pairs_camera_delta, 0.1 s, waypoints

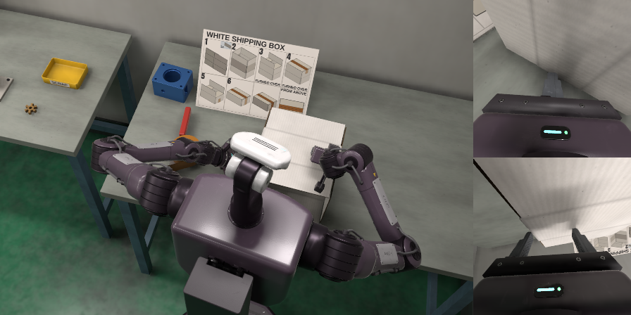R 292 -8 1728, 9 -14 99, -95 -32 4, 80. L 53 26 1923, 78 19 59, 20 82 -53, 0. Base. Camera 1639, 3 -55 -84

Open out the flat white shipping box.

R: position x=-20 y=-3 z=+13 rotation rx=-1.9 ry=+1.5 rz=-1.5 grip=-1 | L: position x=-10 y=-6 z=-9 rotation rx=-0.1 ry=+0.1 rz=+0.0 grip=+1 | base forward=+0 left=+0 turn_left=-0.1
